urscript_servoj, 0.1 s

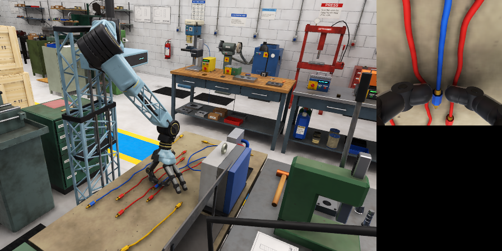R joints 59 88 35 111 -125 57 80, 498 -277 10, 0 -33 -94, 98 -17 6, 15, tips 0 -21 157, 30 124 157, 0 18 160, -30 124 157. Torso joints 869. Base. Camera 925 -1160 746, -29 87 -40, 94 34 5
servoj([1.0323, 1.5407, 0.6164, 1.9413, -2.1775, 1.0005, 1.4017])
rq_move(229)
set_thumb([0.000, -0.021, 0.157])
set_index([0.030, 0.124, 0.157])
set_middle([0.000, 0.018, 0.160])
set_ring([-0.030, 0.124, 0.157])
set_torso([0.869])
set_base([0.000, 0.000, 0.0000])

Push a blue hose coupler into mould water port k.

servoj([1.0369, 1.5516, 0.6205, 1.9341, -2.1837, 1.0055, 1.3969])
rq_move(231)
set_middle([0.000, 0.016, 0.159])
set_ring([-0.030, 0.124, 0.158])
set_torso([0.867])
set_base([0.000, 0.000, -0.0002])
